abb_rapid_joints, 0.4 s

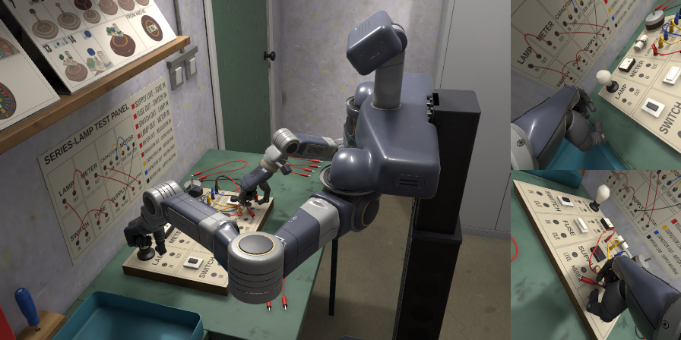R joints 62 46 -87 123 38 -80 21, 411 -120 61, -1 -1 -100, 87 49 -1, 10, tips 17 30 107, 18 65 108, 6 44 74, -10 40 66, -21 39 59. L joints 63 96 -91 91 94 -52 4, 553 264 160, 0 0 -100, -90 43 0, 10, tips 18 -29 106, 18 -65 108, 6 -43 74, -10 -41 66, -22 -39 59. Torso joints 574. Base. Camera 14 1000 874, 28 -82 -50, -95 -30 -5
T_ROB_R: MoveAbsJ [61.6,46.3,-87.3,123.2,38.3,-79.9,21.3], vmax, fine, tool0;
T_ROB_R: g_MoveTo 9.5;
T_ROB_R: Set_thumb [17.4,29.7,106.6];
T_ROB_R: Set_index [17.5,64.9,107.6];
T_ROB_R: Set_middle [6.0,43.6,74.1];
T_ROB_R: Set_ring [-9.6,40.0,66.1];
T_ROB_R: Set_little [-21.3,39.1,59.4];
T_ROB_L: MoveAbsJ [62.6,96.5,-91.4,91.0,93.9,-51.6,3.8], vmax, fine, tool0;
T_ROB_L: g_MoveTo 9.9;
T_ROB_L: Set_thumb [17.8,-29.1,106.4];
T_ROB_L: Set_index [17.5,-64.6,107.7];
T_ROB_L: Set_middle [6.4,-43.5,74.3];
T_ROB_L: Set_ring [-9.6,-40.5,65.8];
T_ROB_L: Set_little [-21.7,-39.5,59.1];
Set_torso [573.8];
Set_base [0.0,0.0,0.0];

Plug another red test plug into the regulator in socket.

T_ROB_R: MoveAbsJ [61.0,47.6,-87.2,119.0,44.0,-75.3,12.6], vmax, fine, tool0;
T_ROB_R: g_MoveTo 10.2;
T_ROB_R: Set_thumb [17.3,28.7,107.4];
T_ROB_R: Set_index [17.4,65.0,107.6];
T_ROB_R: Set_middle [5.8,43.6,73.5];
T_ROB_R: Set_ring [-9.7,40.1,65.6];
T_ROB_R: Set_little [-21.1,39.1,59.4];
T_ROB_L: g_MoveTo 9.8;
T_ROB_L: Set_thumb [17.6,-28.9,106.6];
T_ROB_L: Set_index [17.4,-64.4,107.7];
T_ROB_L: Set_middle [6.4,-43.5,74.2];
T_ROB_L: Set_ring [-9.7,-40.3,65.3];
T_ROB_L: Set_little [-21.5,-39.5,59.2];
